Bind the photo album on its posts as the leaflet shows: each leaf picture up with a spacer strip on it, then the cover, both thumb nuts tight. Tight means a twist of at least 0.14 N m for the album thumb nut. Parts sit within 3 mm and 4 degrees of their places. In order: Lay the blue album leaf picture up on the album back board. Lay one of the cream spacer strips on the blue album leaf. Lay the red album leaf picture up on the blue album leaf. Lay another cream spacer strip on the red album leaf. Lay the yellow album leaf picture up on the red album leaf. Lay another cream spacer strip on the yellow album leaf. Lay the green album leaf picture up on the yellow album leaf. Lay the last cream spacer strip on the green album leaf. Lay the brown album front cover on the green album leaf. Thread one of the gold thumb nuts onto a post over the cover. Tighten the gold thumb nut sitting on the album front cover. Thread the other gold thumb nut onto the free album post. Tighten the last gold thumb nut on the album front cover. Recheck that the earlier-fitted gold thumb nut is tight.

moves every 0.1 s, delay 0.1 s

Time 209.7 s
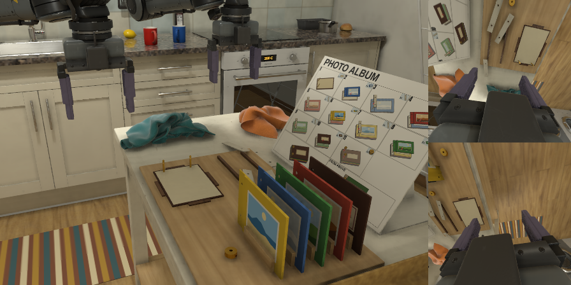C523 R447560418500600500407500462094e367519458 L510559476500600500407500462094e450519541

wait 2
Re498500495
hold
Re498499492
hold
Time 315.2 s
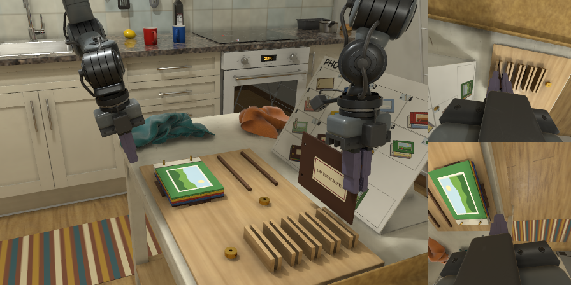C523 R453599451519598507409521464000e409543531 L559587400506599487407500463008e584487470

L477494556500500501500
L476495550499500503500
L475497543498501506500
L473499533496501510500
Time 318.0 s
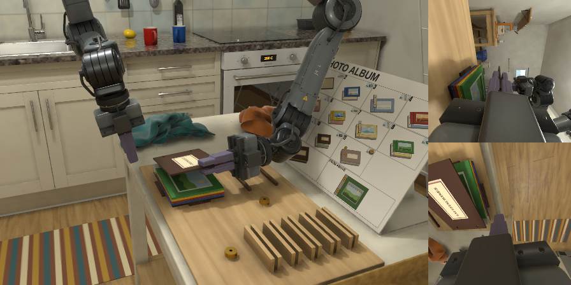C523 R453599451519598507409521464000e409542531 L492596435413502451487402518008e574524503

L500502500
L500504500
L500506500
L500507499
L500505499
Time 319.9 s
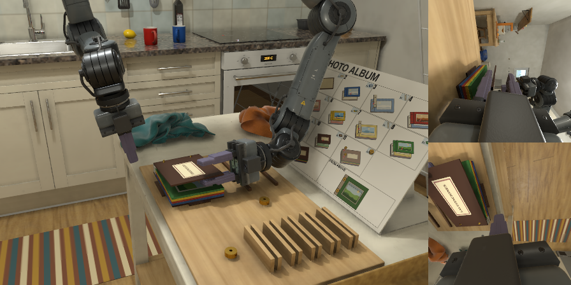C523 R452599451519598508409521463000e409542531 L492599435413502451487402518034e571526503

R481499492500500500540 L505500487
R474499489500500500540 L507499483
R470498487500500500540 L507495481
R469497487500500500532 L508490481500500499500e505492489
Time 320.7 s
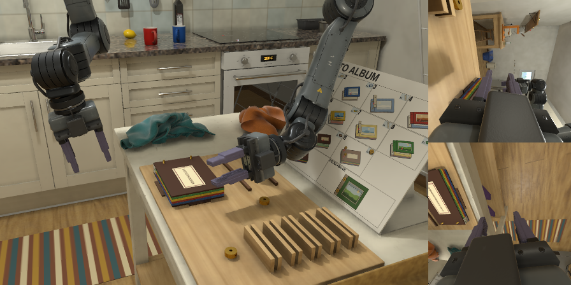C523 R431598442520598508409521463060e412542528 L499593424415520451472404509034e582513496

R495500498 L515500505513500477500
L516501504513500477500
L516504504514500477500
L517507505514501476500
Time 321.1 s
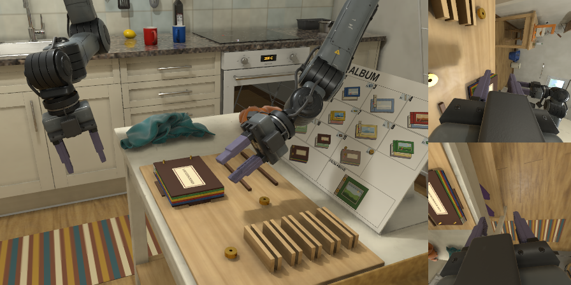C523 R429598441519598508409521463060e412543527 L506594426429557459441420491040e591498493

L517509505513501476500
L518511505513500477500
L518513505514500477500
L518514505514500476500e487496471
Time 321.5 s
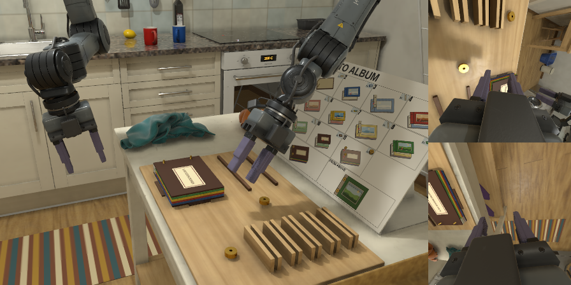C523 R429598441519598508409521463060e412543527 L513598428451582472419445479040e592494489

L518514504514500476500
L518513504513500477500
L517511505512500479500
L514509505511500482500
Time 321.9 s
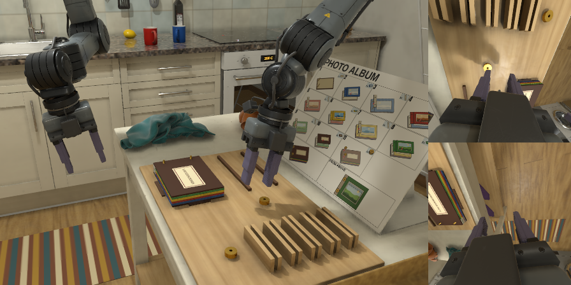C523 R429598441519598508409521463060e412542527 L522603431483598490406481472040e585493477

L509507502508500487500
L505504501505499492500
hold
L500501501501500499500
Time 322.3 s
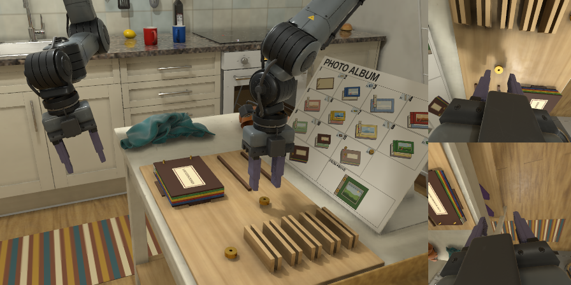C523 R429598441519598508409521463060e412542527 L526605432500600500404500470040e577495468

hold
L499501500
hold
hold
L500504500
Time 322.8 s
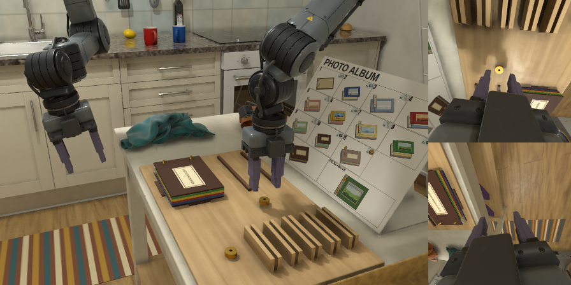C523 R429598441519598508409521463060e412542527 L526605432500600500404500471040e577495467

L500509500
L500513500
L500516499
L500516499
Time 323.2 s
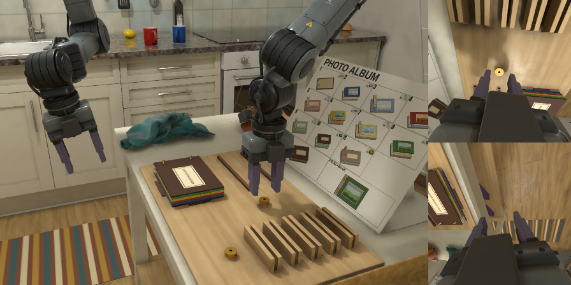C523 R429598441519598508409521463060e412542527 L526610432500600500404500471040e575498467

L500513500e495504498
L501509500e497501498
L500505499
L500503500
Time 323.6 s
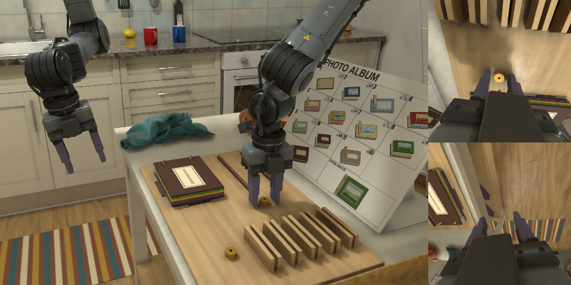C523 R429598441519598508409521463060e412542527 L526615431500600500404500471040e573499467

hold
hold
L500499500500500500460
hold
hold
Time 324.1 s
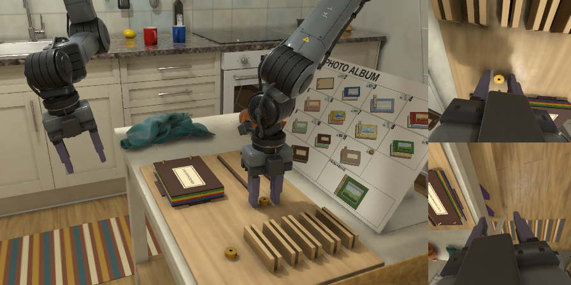C523 R429598441519598508409521463060e412542527 L526615432500600500404500471040e573500467

hold
hold
hold
hold
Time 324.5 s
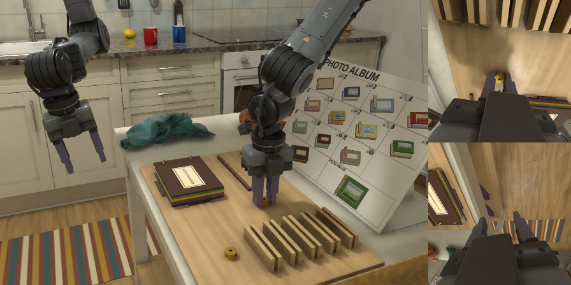C523 R429598441519598508409521463060e412542527 L526615431500600500404500471021e573500467

hold
L500494500500497500500
L500485500500494500500
L498475502500491500500
L493470507500490501500
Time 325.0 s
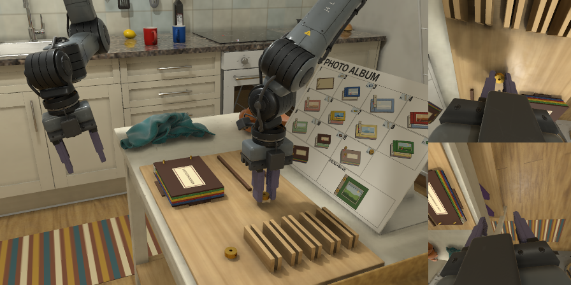C523 R429598441519598508409521463060e412542527 L525609432500600500407500463021e576497468

L481476519499494503500
L469486531498499504500e505500506
R499500501 L461494539498503504500e500506504
L459497541498503505500e496511504
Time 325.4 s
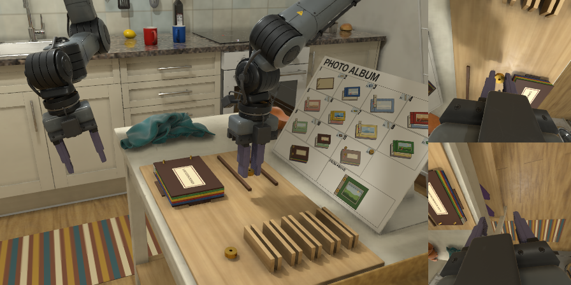C523 R429598441519598508409521463060e412542527 L513602444495600497409494460021e578497470

L461498539498500505500
L466499534498496504500
L472499527498493503500
L477499521498490502500e496527521
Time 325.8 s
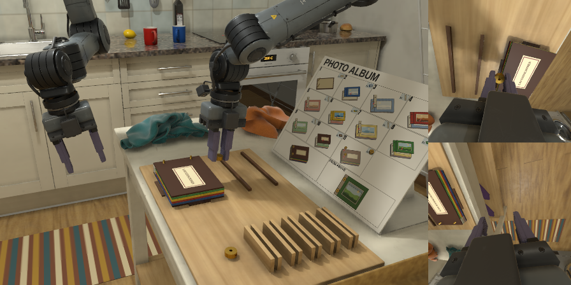C523 R429598441519598508409521463060e412543527 L498601459489599494411488456021e575504472

L481500517498488502500e495542543
L485501516499488501500e492546554
L488501513499487501500e487542555
L489501511499486500500e480539556
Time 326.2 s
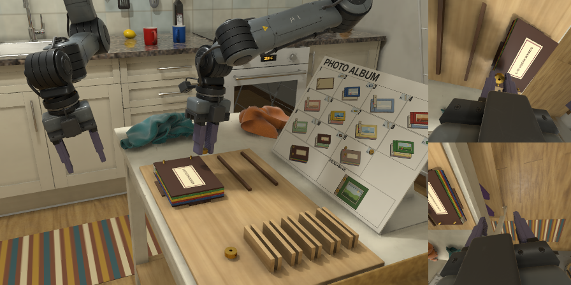C523 R429598442519598508409521463060e412542527 L491601465489599490420485442021e573518487

L490502510500485499500e468540561
L490502509502483498500e455538564
L492504508503482497500e437534564
L495505506504483496500e431527556
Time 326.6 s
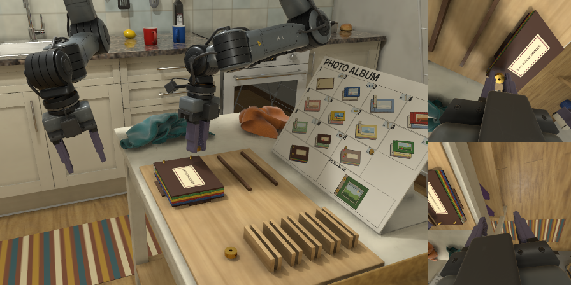C523 R429598441519598508409521463060e412542527 L487602469493599490439488422021e552538521

L496504504504488497500e440515543
L498502502503492497500e455506531
hold
L499499499500499499500
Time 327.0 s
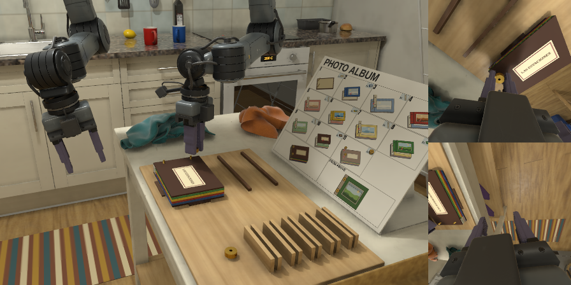C523 R429598442519598508409521463060e412542527 L486603471498600495450495414021e533542535

hold
hold
hold
L500500500
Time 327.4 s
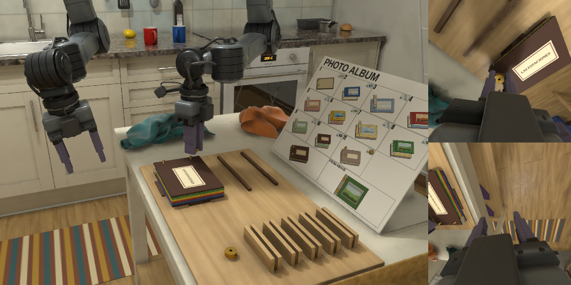C523 R429598441519598508409521463060e412542527 L486603471499600495450495414021e532542535

hold
hold
L498502501501499500500
L496504502503499499500e486501508
